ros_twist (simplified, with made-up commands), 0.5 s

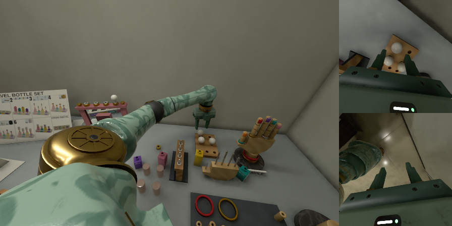R 332 -378 143, -1 0 -100, 51 -86 0, 54. L 571 434 102, 0 -1 -100, 92 -39 0, 50. Base. Head 58 34. Camera 125 75 564, 44 70 -56, 85 -53 0

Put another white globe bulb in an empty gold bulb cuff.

right_twist: {linear: {x: 0.000, y: 0.000, z: 0.000}, angular: {x: 0.00, y: 0.00, z: 0.00}}
right_gripper: {position: 0.054}
left_twist: {linear: {x: 0.002, y: -0.001, z: -0.002}, angular: {x: 0.00, y: 0.01, z: 0.00}}
left_gripper: {position: 0.050}
cmd_vel: {linear: {x: 0.000, y: 0.000}, angular: {z: 0.000}}
head: {pan: 0.00, tilt: 0.00}
